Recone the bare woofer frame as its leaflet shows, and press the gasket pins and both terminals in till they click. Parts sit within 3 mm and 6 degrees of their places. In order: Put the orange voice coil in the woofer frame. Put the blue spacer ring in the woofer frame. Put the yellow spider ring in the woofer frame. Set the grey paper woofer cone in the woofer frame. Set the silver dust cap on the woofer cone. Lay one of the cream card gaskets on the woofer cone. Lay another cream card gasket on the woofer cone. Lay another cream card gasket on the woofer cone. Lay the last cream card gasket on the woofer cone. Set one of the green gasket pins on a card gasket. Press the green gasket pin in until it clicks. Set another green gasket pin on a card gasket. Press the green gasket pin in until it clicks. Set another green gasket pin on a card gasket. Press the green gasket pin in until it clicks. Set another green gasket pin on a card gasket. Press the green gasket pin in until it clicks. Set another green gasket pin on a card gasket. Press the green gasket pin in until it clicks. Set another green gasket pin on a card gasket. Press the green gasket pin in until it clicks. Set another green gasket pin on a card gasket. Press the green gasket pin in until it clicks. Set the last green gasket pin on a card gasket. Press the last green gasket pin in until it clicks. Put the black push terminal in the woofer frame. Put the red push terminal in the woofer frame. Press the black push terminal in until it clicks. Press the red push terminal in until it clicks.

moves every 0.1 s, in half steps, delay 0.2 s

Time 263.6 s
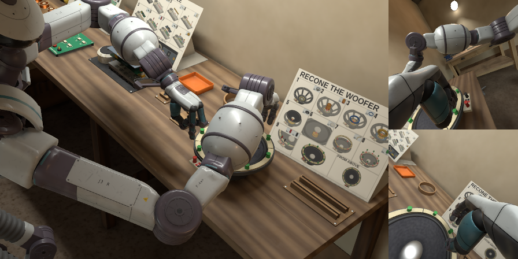C537 R565748581504600506553493584050t522523653i534593654m509593654e497732463 L507748574521594472423533554000t529445600i526440654m508445593e413703700

R510488371e463488410 L463484622e382478539
R510488371e461486412 L465484614e390486529
R510488371e459484418 L470486600e405494522
R511490379e460484428 L478490575e433498514
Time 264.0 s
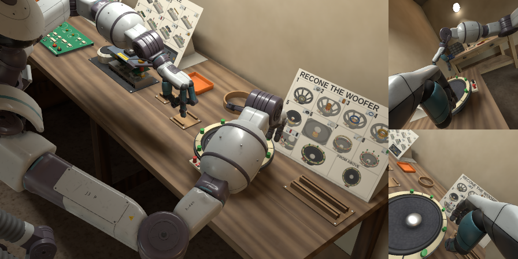C537 R567745555505600506553492584050t522523653i534593654m509593654e489730442 L499745599521594472423534554000t529446600i526440654m508445593e388697711

R510490395 L487494551
R507496421 L493500524
R507498449 L498502508
R505500476
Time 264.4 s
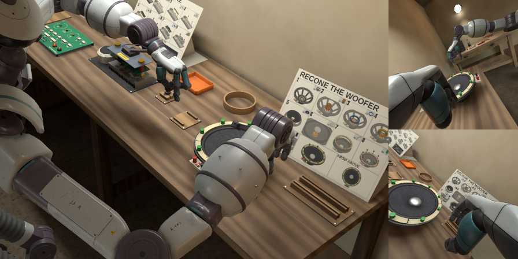C537 R568742528504600506553492584050t522523653i534593654m509593654e479726424 L494742616521594472423534554000t529446600i526440654m508445593e372696714

hold
R500500500
hold
hold
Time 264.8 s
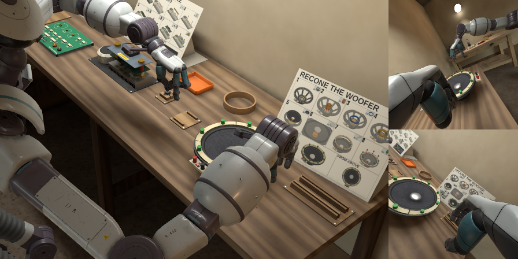C537 R569742523504600506553493584050t522523653i534593654m509593654e478726423 L494742617521594472423533554000t529446600i526440654m508445593e372696714

L500500500
hold
hold
hold
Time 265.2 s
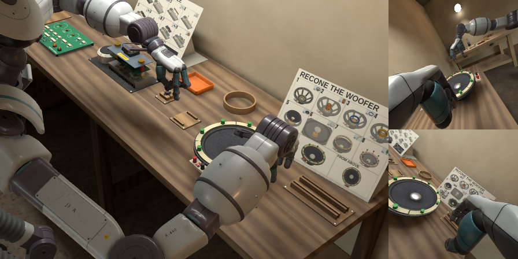C537 R569742523504600506553493584050t522523653i534593654m509593654e478726423 L494742617521594472423533555000t529446600i526440654m508445593e372696714

hold
hold
hold
hold
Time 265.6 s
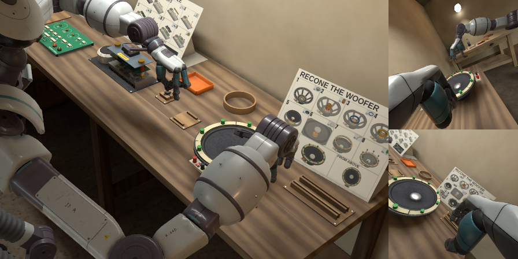C537 R569742523504600506553493584050t522523653i534593654m509593654e478726423 L494742617521594472423533554000t529446600i526440654m508445593e372696714

done
